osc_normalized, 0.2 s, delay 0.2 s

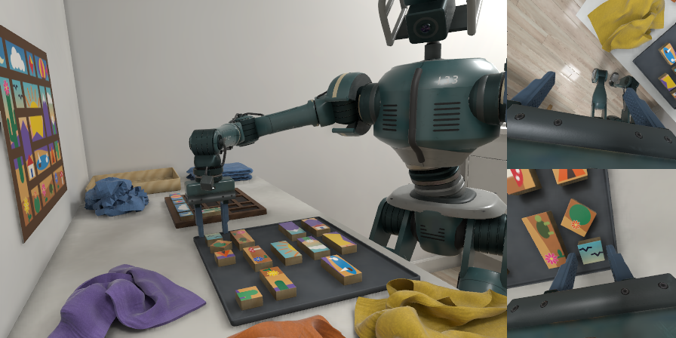R 492 -341 40, 0 0 -100, 86 -50 0, 47. L 394 283 295, 0 0 -100, 0 -100 0, 110. Base. Camera 1042 314 338, -72 -67 -18, -67 74 -6

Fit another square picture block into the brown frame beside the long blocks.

[0.001, -0.001, -0.011, 0.000, 0.000, 0.000, 0.42, 0.000, 0.000, 0.000, 0.000, 0.000, 0.000, -1.00, 0.000, 0.000, 0.000]
